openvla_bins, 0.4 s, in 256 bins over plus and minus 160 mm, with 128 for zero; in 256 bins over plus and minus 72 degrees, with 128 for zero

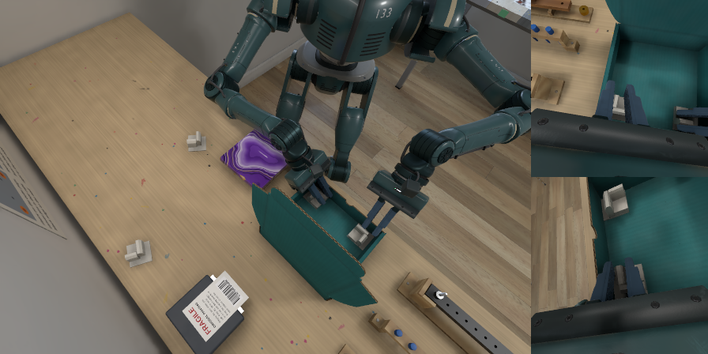R 158 52 749, 53 72 45, -71 67 -23, 18. L 242 114 633, -42 83 37, -70 -56 44, 16. Base. Camera 710, 5 -48 -88

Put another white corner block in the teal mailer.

125 113 105 128 128 128 37 128 128 128 128 128 128 37 128 128 128
